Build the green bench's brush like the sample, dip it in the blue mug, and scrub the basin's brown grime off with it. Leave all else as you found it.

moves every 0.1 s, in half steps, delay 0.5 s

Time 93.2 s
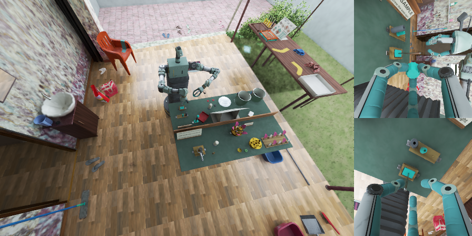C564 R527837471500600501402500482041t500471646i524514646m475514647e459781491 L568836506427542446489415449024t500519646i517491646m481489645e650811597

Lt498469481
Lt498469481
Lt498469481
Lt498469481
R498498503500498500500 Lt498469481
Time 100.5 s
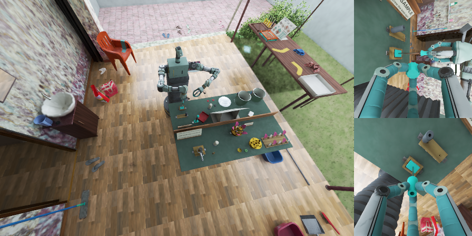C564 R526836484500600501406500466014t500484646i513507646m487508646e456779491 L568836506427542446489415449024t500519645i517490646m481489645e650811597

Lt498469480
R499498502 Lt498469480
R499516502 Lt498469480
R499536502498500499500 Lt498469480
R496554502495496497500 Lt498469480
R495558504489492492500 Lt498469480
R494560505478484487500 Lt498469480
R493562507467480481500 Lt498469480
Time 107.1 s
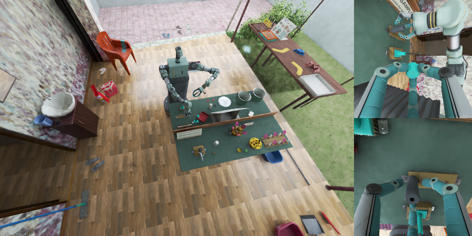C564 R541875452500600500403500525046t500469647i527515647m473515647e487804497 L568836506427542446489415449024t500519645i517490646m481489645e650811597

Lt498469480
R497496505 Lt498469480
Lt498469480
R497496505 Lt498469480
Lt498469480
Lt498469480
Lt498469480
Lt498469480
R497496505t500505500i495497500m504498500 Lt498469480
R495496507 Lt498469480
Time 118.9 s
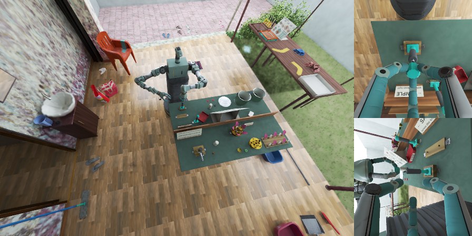C564 R480836490588542476471585543048t500468646i528516646m473516646e372812546 L527835484500600500576500565024t500519645i517490646m481489645e589783517

L500534507t498469480i466522470
L502528504t498469480
L502524504t498469480m538523469
L500516503t498469480
L500508503t498469480i465521470
L500502503t498469480
Lt498469481m537522470
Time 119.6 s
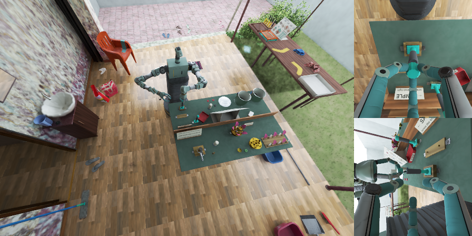C564 R480836490588542476471585543048t500468646i528516646m473516646e372812546 L527839484500600499576500565024t500519645i517491646m481489645e589786517

Lt498469480
Lt498469481
R503498502 L503500502502510501500t498469481
L503500502502530501500t498469481
L503500502500560500500t498469480
L503500502500590500500t498469480
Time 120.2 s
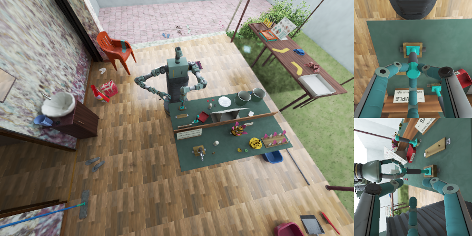C564 R480836490588542476471585543048t500468646i528516646m473516646e372812546 L527843485500600500576500565024t500519645i517491646m481489645e589789516

L503500502500614500500t498469480m537522471
L503500502500624500500t498469480m537522470
L503500502500628500500t498469480
L503500502500628500500t498469480
L503500502500628500500t498469480
L504500501500628500500t498469480m537522471
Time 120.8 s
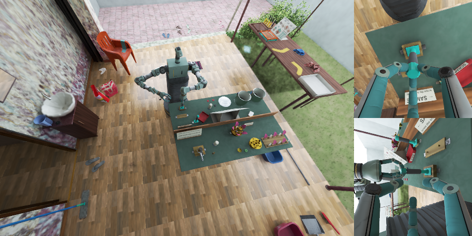C564 R480837490588542476471585543048t500468646i528516646m473516646e372812546 L527843484500600500592500540024t500519645i517490646m481489645e590787517

L503500500500628500500t498469480
L502500501500628500500t498469480
L502500501500628500500t498469480
L502500501500628500500t498469480
L502500501500628500500t498469480m537522470
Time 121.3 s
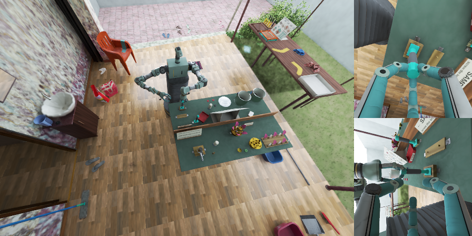C564 R480836490588542476471585543048t500468646i528516646m473516646e372812546 L527843484500600500580500440024t500519645i517490646m481489645e589779517

L502500501500628500500t498469480m537522471
L500500500500628500500t498469480
L499500502500628500500t498469480
L499500502500628500500t498469480
L500500503500628500500t498469480
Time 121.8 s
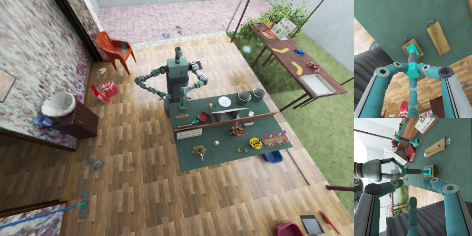C564 R480836490588542476471585543048t500468646i528516646m473516646e372812546 L527843484500600500494500400024t500519645i517490646m481489645e588775518

L499500504500628500500t498469480m537522470
L499500504500626500500t498469480
L499500504500626500500t498470481
L500500503500628500500t498469480
L501500506500628500500t498469480
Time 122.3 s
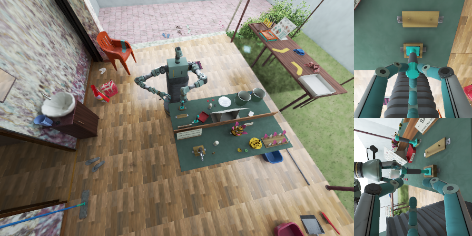C564 R480836490588542476471585543048t500468646i528516646m473516646e372812546 L527843483500600500419500441024t500519645i517490646m481489645e587772518

L501500506500628500500t498469480
L501500506500628500500t498470481
L502500504500628500500t498469480i466522470
L502500504500628500500t498469480
L502500504500628500500t498470481m538522470
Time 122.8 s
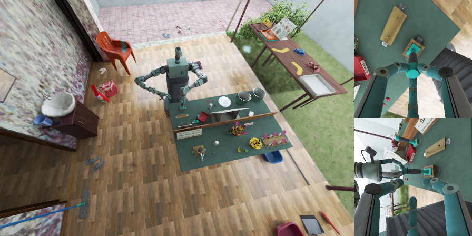C564 R480836490588542476471585543048t500468646i528516646m473516646e372812546 L527843484500600500406500534024t500519645i517490646m481489645e586769519

L502500504500610500500t498470481m538522469
L502500504500570500500t498470481
L502500504498532499500t498469480
Lt498469480
Lt498470480
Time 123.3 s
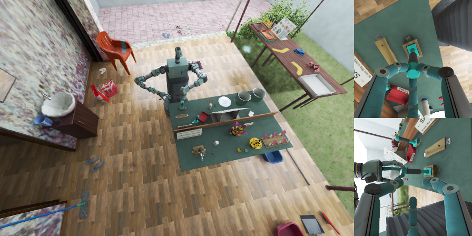C564 R480836490588542476471585543048t500468646i528516646m473516646e372812546 L526843484500600500485500599024t500519645i517491646m481489645e585766519

Lt498470481
L502500504500498500500t499481490i477514485m525515485
Lt500497499i495503499m505503499
Lt500501500i501500500m499500500
Lt500502500i502499500m498499500
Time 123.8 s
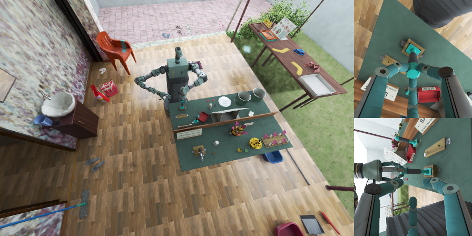C564 R480836490588542476471585543048t500468646i528516646m473516646e372812546 L527843484500600500527500596024t500519645i517491646m481489645e585766519

Lt500503500i502499500m498499500
Lt500505500i505497500m496498500
Lt500506500i506496500m495497500
L500498503m497498500
Lt500502501m499500501
Li500500501
L500496503500490500500
L500496503500468500500
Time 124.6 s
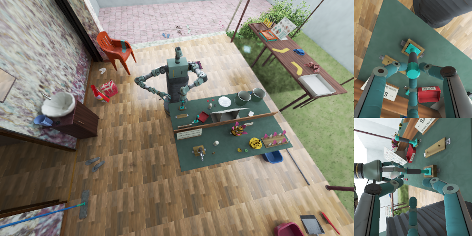C564 R480837490588542476471585543048t500468646i528516646m473516646e372812546 L527844484500600500526500596033t500524646i521488646m478487646e585766519

L502498501500438500500
L502498501500404500500
L502498501500382500500
L502498501500370500500
L502498501499368502500e503520495
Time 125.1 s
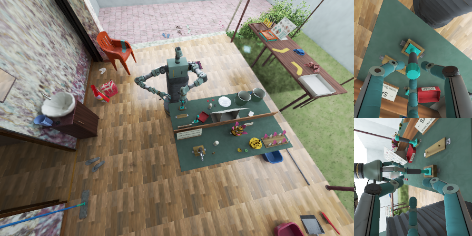C564 R480836490588542476471585543048t500468646i528516646m473516646e372812546 L527844484500600500523500597041t500528647i525486647m475486647e585766519

L502498501499366502500
L502498501500366500500
L504498501500366500500
L504498501500366500500
L503498502498368499500
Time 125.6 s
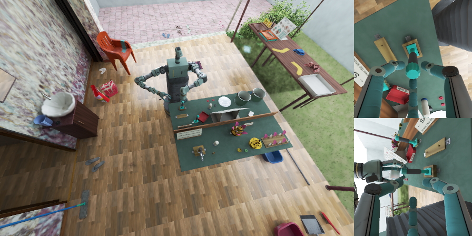C564 R480836490588542476471585543048t500468646i528516646m473516646e372812546 L526844484500600500456500590040t500528647i524486647m475486647e585767519

L503498502498368499500
L503498502500366500500
L505498503500366500500
L505498503500366500500
L504498505500368500500
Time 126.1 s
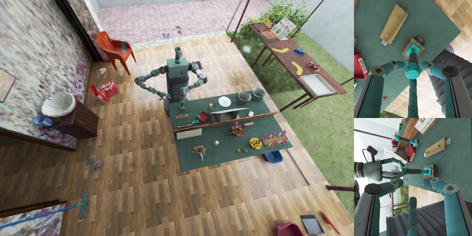C564 R480836490588542476471585543048t500468646i528516646m473516646e372812546 L527844484500600500400500509040t500528647i524486647m475486647e587770519

L502498504498366499500e505526496
L503498507500366500500
L501498506500366500500
L502498504500368500500
L502498504500368500500
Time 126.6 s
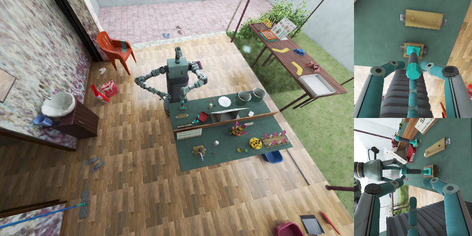C564 R480836490588542476471585543048t500468646i528516646m473516646e372812546 L527844484500600500449500414040t500528647i524486647m475486647e588774518

L502496504498366499500
L501498506498366499500
L499498504500366500500
L499498504500366500500
L500498503500366500500
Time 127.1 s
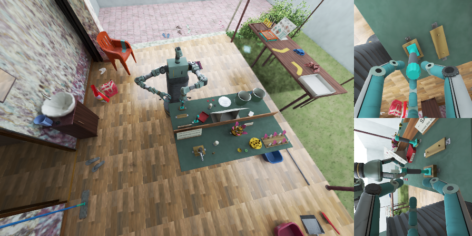C564 R480836490588542476471585543048t500468646i528516646m473516646e372812546 L527844484500600500537500407040t500528647i524486647m475486647e589778518

L500498503500368500500
L499498504499384502500
L500498503499426502500
hold
L502498501500492500500
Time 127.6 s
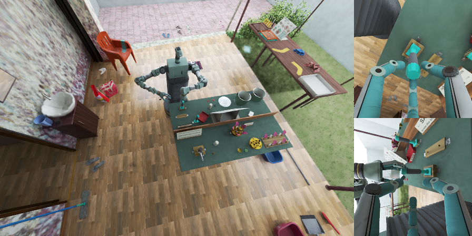C564 R480836490588542476471585543048t500468646i528516646m473516646e372812546 L527844485500600500599500484040t500528647i524486647m475486647e590783517

hold
hold
Lt500495500i495503500m505503500
hold
L502498504t500495500i494503500m505503500
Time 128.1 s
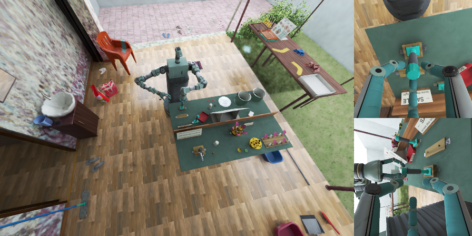C564 R480836490588542476471585543048t500468646i528516646m473516646e372812546 L527844485500600500584500554040t500528647i524486647m475486647e590788517

Lt500495500i494503500m505503500
Lt500495500i497502500m501500500
Lt500496498i494504497m506503497
Lt500484492i478513486m523513487
Lt500473483i465521472m536520473
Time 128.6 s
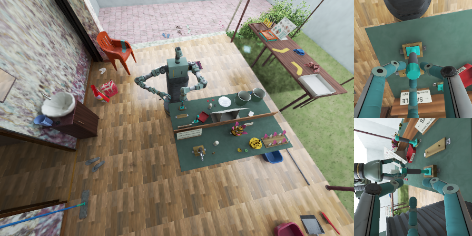C564 R480836490588542476471585543048t500468646i528516646m473516646e372812546 L527844484500600500584500555032t500524647i521488647m479488647e590788517

L500496503500510500500t500468479i460523465m540523466
L500496503500534500500i461522466m539522467
L500496503500564500500
L503496502500596500500
L503496502500618500500t500470481
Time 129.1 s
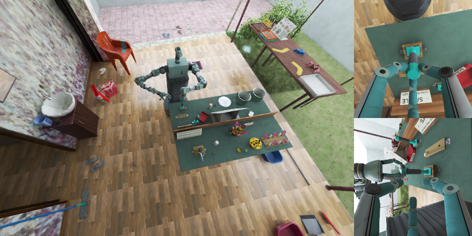C564 R480837490588542476471585543048t500468646i528516646m473516646e372812546 L527844485500600500584500555026t500520646i518490647m481489646e590788517

L503496502500630500500
L502496501500634500500
L500496503500634500500
L502498501500634500500
L500498503500634500500
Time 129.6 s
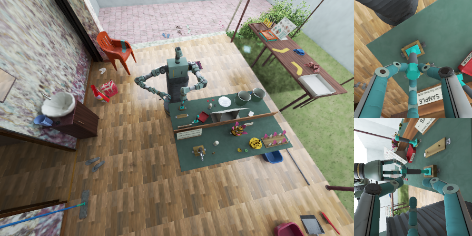C564 R480836490588542476471585543048t500468646i528516646m473516646e372812546 L527844485500600500599500516024t500519645i517489646m482489646e590786517

L500498503500634500500
L500496503499634502500
L500496503499634502500
L500496503500634500500
L500496503500634500500
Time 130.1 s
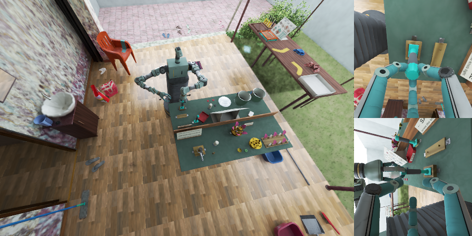C564 R480836490588542476471585543048t500468646i528516646m473516646e372812546 L527844484501600500565500424024t500519645i517490646m482489646e589779517

L500496503500634500500
L500498503500634500500
L500498503500634500500
L499498504500634500500
L501496506502634501500
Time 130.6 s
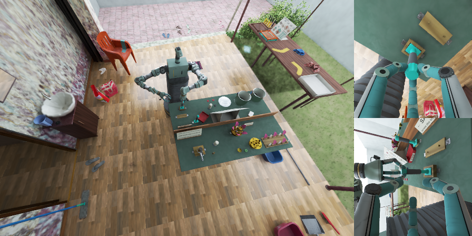C564 R480836490588542476471585543048t500468646i528516646m473516646e372812546 L527844484500600500459500409024t500519645i517490646m482489646e588774518

L501496506502634501500
L502496504500634500500
L502498504500634500500
L502498504500634500500
L502498504500634500500
